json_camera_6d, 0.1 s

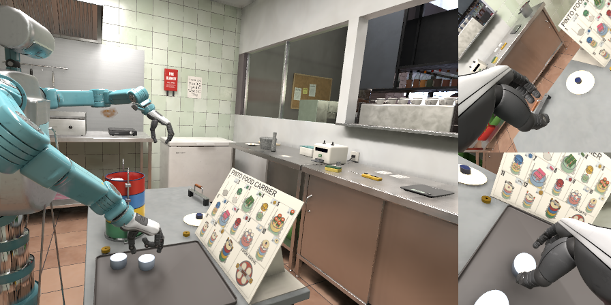R -250 294 813, -11 91 39, 98 3 21, 38, tips 15 10 125, 15 83 126, 6 43 74. L -310 -55 1226, -6 99 16, -98 -3 -17, 34, tips 15 -22 124, 21 -71 125, 4 -71 125. Base. Camera 1279, 6 -99 -16
{"right": {"position": [-0.250, 0.294, 0.813], "rotation": [-0.182, -0.406, 0.895, 0.977, 0.030, 0.213], "gripper": 0.038, "thumb": [0.015, 0.010, 0.125], "index": [0.015, 0.083, 0.126], "middle": [0.006, 0.043, 0.074]}, "left": {"position": [-0.310, -0.055, 1.226], "rotation": [0.165, 0.167, -0.972, -0.984, -0.033, -0.172], "gripper": 0.034, "thumb": [0.015, -0.022, 0.124], "index": [0.021, -0.071, 0.125], "middle": [0.004, -0.071, 0.125]}, "base": [0.000, 0.000, 0.000]}

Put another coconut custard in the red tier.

{"right": {"position": [-0.250, 0.307, 0.815], "rotation": [-0.183, -0.406, 0.895, 0.977, 0.030, 0.213], "gripper": 0.034, "thumb": [0.015, 0.012, 0.125], "index": [0.015, 0.081, 0.126], "middle": [0.006, 0.044, 0.074]}, "left": {"position": [-0.310, -0.055, 1.226], "rotation": [0.165, 0.167, -0.972, -0.984, -0.033, -0.172], "gripper": 0.034, "thumb": [0.015, -0.022, 0.124], "index": [0.021, -0.072, 0.125], "middle": [0.004, -0.071, 0.125]}, "base": [0.000, 0.000, 0.000]}
